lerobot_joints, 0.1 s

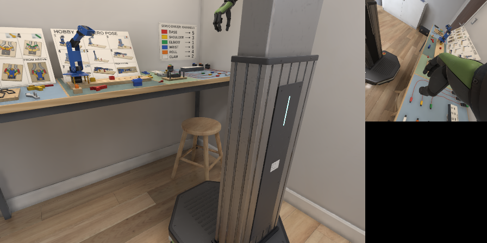R joints -54 132 96 41 60, 423 -334 1074, -6 -7 -100, 11 99 -8, 40, tips 14 20 124, 24 74 125, 6 75 125, -10 40 66. Torso joints 854. Base. Camera -432 556 990, 76 -54 -37, -58 -81 0
{"j1.pos": -54.1, "j2.pos": 131.7, "j3.pos": 95.6, "j4.pos": 40.5, "j5.pos": 60.1, "grip.pos": 41, "thumb_x.pos": 14.5, "thumb_y.pos": 20.1, "thumb_z.pos": 124.3, "index_x.pos": 23.6, "index_y.pos": 74.5, "index_z.pos": 125.4, "middle_x.pos": 6.0, "middle_y.pos": 74.7, "middle_z.pos": 125.4, "ring_x.pos": -9.8, "ring_y.pos": 40.2, "ring_z.pos": 65.9, "t1.pos": 854.3, "forward.pos": 0.0, "left.pos": 0.0, "turn_left.pos": 0.0}

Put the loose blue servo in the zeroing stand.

{"j1.pos": -54.3, "j2.pos": 134.7, "j3.pos": 93.3, "j4.pos": 51.8, "j5.pos": 49.0, "grip.pos": 42, "thumb_x.pos": 14.5, "thumb_y.pos": 19.3, "thumb_z.pos": 124.4, "index_x.pos": 23.3, "index_y.pos": 74.7, "index_z.pos": 125.3, "middle_x.pos": 6.0, "middle_y.pos": 75.0, "middle_z.pos": 125.4, "ring_x.pos": -9.8, "ring_y.pos": 40.2, "ring_z.pos": 66.0, "t1.pos": 854.3, "forward.pos": 0.0, "left.pos": 0.0, "turn_left.pos": 0.0}
